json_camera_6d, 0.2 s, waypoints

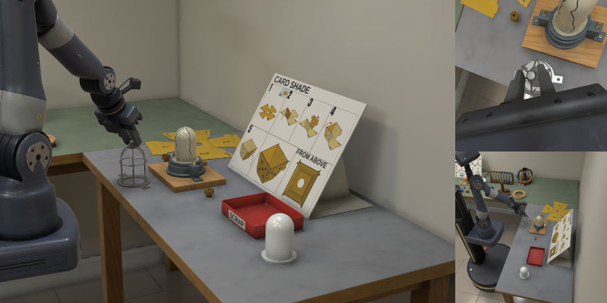R -254 -30 1781, 27 65 71, 87 16 -47, 25. Camera 632, 0 -95 -30
{"arm": {"position": [-0.254, -0.030, 1.781], "rotation": [0.419, -0.746, 0.517, 0.867, 0.158, -0.473], "gripper": 0.025}}

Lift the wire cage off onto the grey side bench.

{"arm": {"position": [-0.254, -0.030, 1.781], "rotation": [0.421, -0.746, 0.516, 0.865, 0.159, -0.476], "gripper": 0.025}}
